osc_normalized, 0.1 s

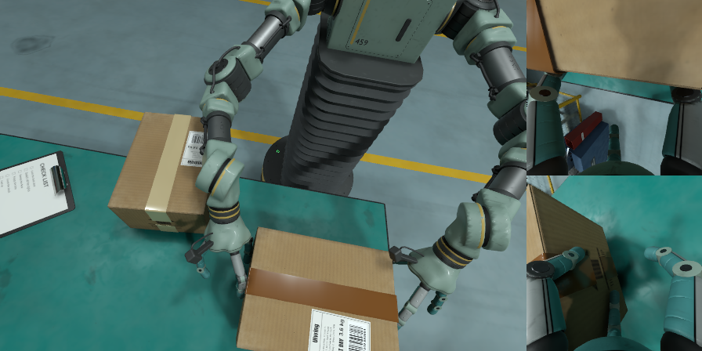R 767 -285 922, 56 20 -81, -65 -50 -57, 95, tips 0 -55 147, 49 28 146, -47 28 147. L 753 98 915, 46 -18 -87, -81 -49 -32, 142, tips 0 81 147, 68 -41 148, -71 -41 146. Camera 863 -252 1523, -51 -1 -86, -16 98 9

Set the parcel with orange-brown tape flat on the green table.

[-0.016, -0.002, 0.033, 0.000, 0.000, 0.000, -0.54, 0.000, -0.006, 0.000, 0.000, 0.000, 0.000, 0.000, 0.000, 0.000, -0.019, 0.000, 0.033, 0.000, 0.000, 0.000, -1.00, 0.000, 0.000, 0.000, 0.009, -0.001, -0.003, 0.000, 0.000, 0.000]
